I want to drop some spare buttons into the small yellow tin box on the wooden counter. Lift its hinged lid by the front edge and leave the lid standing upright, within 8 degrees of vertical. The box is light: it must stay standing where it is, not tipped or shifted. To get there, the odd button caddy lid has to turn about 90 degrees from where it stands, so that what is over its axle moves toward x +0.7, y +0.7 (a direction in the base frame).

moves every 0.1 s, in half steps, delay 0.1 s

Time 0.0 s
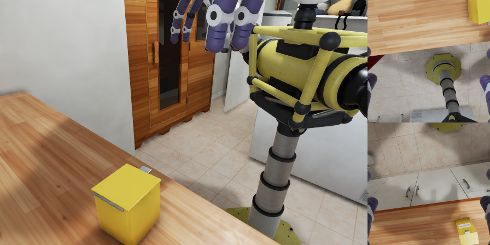C527 R517526454500600500568500427201t529383735i529616735m471616735r471384735e512462570 L537511314500600500432500573202t529617735i529383734m471383734r471617734e650460310

hold
Rt500512505i500494503m500494503r500506503
Rt500558516i500470511m500470511r500530511
Rt500609511i500435516m500435516r500565516
Rt500641483i500421512m500421512r500579512
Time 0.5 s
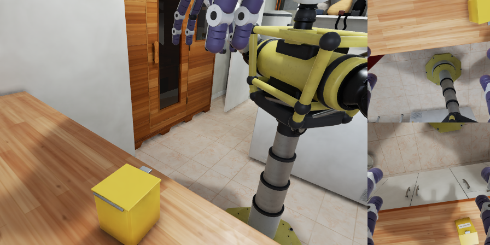C527 R518526454500600500568500427082t529467751i529574749m471574749r471426749e512462570 L537511314500600500432500573202t529617735i529383734m471383734r471617734e650460310

Rt500619462i500429504m500429504r500571504
Rt500567468i500458499m500458499r500542499
Rt500532479i500487499m500488499r500512499
Rt498525482i500479497m500500499r500500499
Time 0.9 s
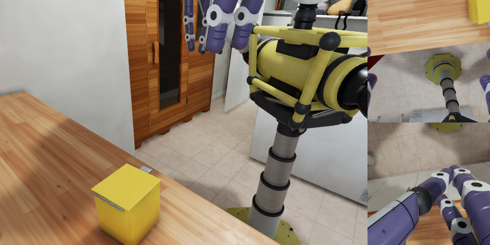C527 R518526454500600500568500427000t529534732i529551752m471521750r471479750e512462570 L537510314500600500432500573202t529617735i529383734m471383734r471617734e650460310

Rt493509492i500455482m500486486r500514486
Rt483486501i500460457m500488459r500512459
Rt475470502i500467432m500492433r500508433
Rt478465505i500474432m500507439r500493439
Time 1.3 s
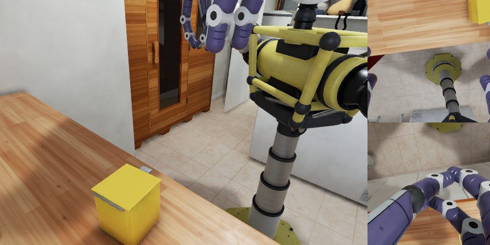C527 R518526454500600500568500427000t512522731i529531723m471510712r471490712e512462570 L537510314500600500432500573202t529617735i529383734m471383734r471617734e650460310

Rt492482501i500484453m500505466r500495466
Rt495490500i500506490m500505485r500495485
Ri500503496
Rt497497500i500502497
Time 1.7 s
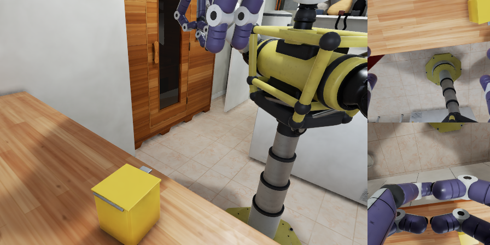C527 R517526454500600500568500427000t501499733i529520678m471517674r471483674e512462570 L537511314500600500432500573202t529617735i529383734m471383734r471617734e650460310

R495506487496500502500t499501500
R489516465491498505500t500502500i500499498
R484530441487496509500t500502500e492508484
R477538424481496512500e493508481
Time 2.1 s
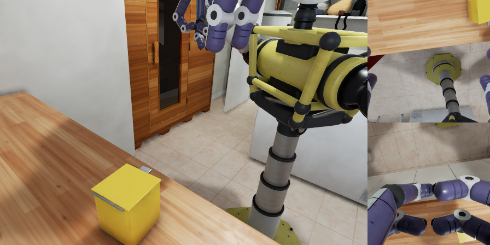C527 R515529447497600495569498428000t500500733i529519674m471518674r471482674e511464568 L537510314500600500432500573202t529617735i529383734m471383734r471617734e650460310

R476542412476496514500t500499501e490512480
R473544411474496515500t500500501i500499499e487516482
R474542412474496515500t500500501e486516485
R475544410472494516500e484516486
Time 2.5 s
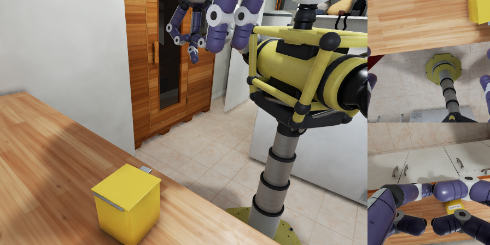C527 R509538428488597481571495430000t500500734i529518673m471518674r471482674e509466561 L537510314500600500432500573202t529617735i529383734m471383734r471617734e650460310

R475542410472494516500e485518488
R473544411472494516500e485520488
R474544412471494514500e486520485
R474544412471494514500e486520485
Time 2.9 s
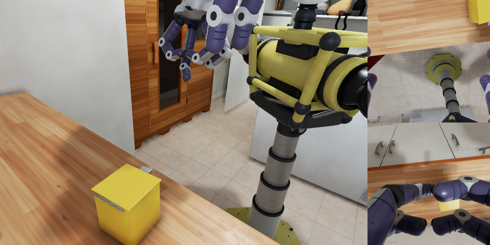C527 R503547409479592465575492434000t500500734i529518673m471518674r471482674e506470555 L537511314500600500432500573202t529617735i529383734m471383734r471617734e650460310

R473544411472494516500e486520478
R473544411472496516500e487520475
R475544410470496515500e488520472
R476544412471494514500e489522470
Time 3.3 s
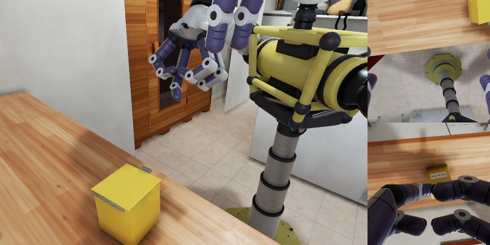C527 R497556389472582450577489438000t500500734i529518673m471518674r471482674e504474547 L537510314500600500432500573202t529617735i529383734m471383734r471617734e650460310

R474544412472494516500
R474544412472494516500
R476542420474494515500
R480532434478496514500e492526466
